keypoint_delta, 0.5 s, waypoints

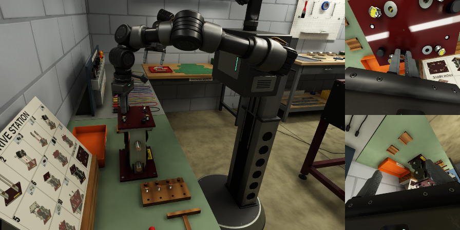R -107 271 1297, -15 88 -45, 95 0 -31, 100. L -183 366 804, 0 100 0, -20 0 -98, 12. Camera 1394, 2 43 90, 100 -4 0

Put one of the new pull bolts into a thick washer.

R500500500 L499501498491500516508500481
